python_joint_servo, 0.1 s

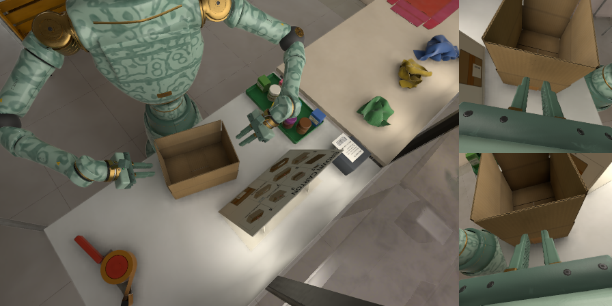R joints 64 54 -71 105 -90 63 -74, 453 -126 924, -1 74 -67, 100 2 0, 21. L joints 45 63 -48 104 -91 75 -87, 445 222 925, 3 -74 -68, -100 -3 -1, 22. Torso joints 322. Base. Camera 804 7 1765, -35 17 -92, 34 94 5
right.servo_j([1.118, 0.937, -1.245, 1.829, -1.569, 1.103, -1.287])
right.gripper.move(0.021)
left.servo_j([0.787, 1.094, -0.835, 1.813, -1.594, 1.312, -1.524])
left.gripper.move(0.022)
torso.move(0.322)
base.move(0.000, 0.000, 0.000)

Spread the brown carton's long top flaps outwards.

right.servo_j([1.283, 0.924, -1.278, 1.933, -1.705, 1.232, -1.082])
right.gripper.move(0.013)
left.servo_j([0.965, 1.082, -0.874, 1.894, -1.737, 1.452, -1.351])
left.gripper.move(0.013)
